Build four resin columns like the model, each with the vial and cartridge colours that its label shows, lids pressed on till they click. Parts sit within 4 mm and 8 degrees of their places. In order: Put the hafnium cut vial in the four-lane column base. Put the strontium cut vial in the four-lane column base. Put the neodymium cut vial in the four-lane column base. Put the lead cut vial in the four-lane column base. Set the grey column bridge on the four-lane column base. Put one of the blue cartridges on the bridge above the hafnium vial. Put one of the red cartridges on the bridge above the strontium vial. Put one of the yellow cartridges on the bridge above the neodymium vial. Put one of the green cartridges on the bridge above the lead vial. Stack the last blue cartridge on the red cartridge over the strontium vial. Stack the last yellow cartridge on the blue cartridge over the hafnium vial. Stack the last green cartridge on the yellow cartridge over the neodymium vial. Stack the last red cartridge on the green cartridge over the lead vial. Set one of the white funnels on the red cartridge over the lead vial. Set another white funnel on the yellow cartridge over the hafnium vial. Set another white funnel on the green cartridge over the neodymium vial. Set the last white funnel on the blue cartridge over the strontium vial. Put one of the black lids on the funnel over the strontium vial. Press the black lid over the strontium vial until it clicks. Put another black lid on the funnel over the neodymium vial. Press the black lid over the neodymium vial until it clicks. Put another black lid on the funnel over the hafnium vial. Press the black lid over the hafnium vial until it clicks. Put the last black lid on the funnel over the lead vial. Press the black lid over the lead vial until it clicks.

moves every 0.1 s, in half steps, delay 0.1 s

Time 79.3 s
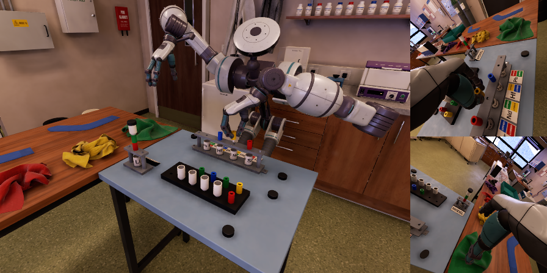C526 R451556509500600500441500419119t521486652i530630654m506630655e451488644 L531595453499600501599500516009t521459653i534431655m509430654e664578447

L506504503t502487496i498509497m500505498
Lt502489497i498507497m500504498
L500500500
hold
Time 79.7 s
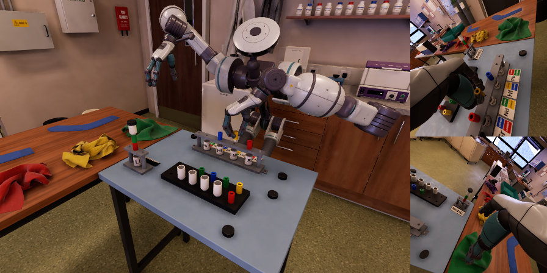C526 R451556509500600500441500419119t521486652i530630654m506630655e451488644 L532596453500600502599500516009t521460653i534430655m509429654e666578448

Lt502489497
hold
hold
L497506499505498501500
L496510500509498504500
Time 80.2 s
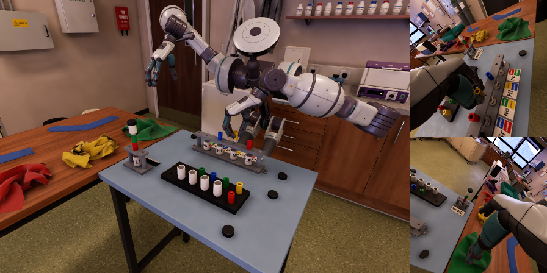C526 R451556509500600500441500419119t521486652i530630654m506630655e451488644 L532596453500600502599500516009t521460653i534430655m509429654e666578448

L497510499506500503500
L499508498
L500512500
L500518500
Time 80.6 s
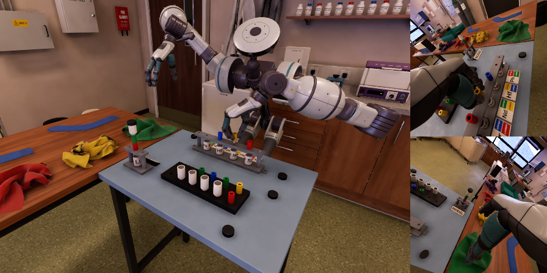C526 R451556509500600500441500419119t521486652i530630654m506630655e451488644 L531598453498600506599501517009t521460653i534430655m509429654e666579449

L500522500
L500522500t503488497i498508497m500504499
L500516500t503486496i498509497m500505499
Lt503485496i498510497
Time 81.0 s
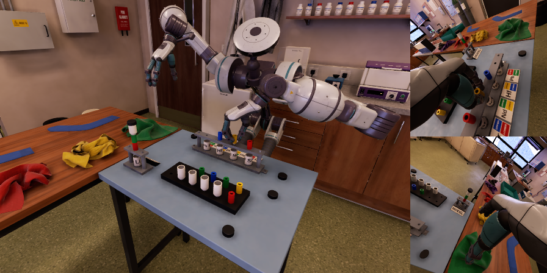C526 R451555509500600500441500419119t521486652i530630654m506630655e451488644 L531601453498600506599501517009t521460653i534431654m509430654e667581449

Lt503484496m499506498
Lt503484495
Lt502488496i498507497m500504498
L500508500t501496499i499502499m500501499
L500504500t500501500i500499500m501500500
L500502500m500499500
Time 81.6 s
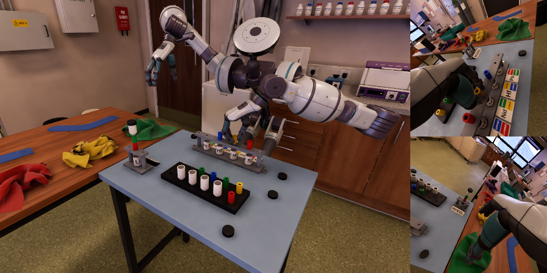C526 R451556509500600500441500419119t521486652i530630654m506630655e451488644 L531601453498600506599501517011t521461653i535430655m509429654e667581449

Lt500501500i500499500m500499500
Lt500501500i500499500m500498500
Lt500503500i500497500m500496500
Lt500507500i500491499m500490500
L502498499t500509500i499486499m500488500
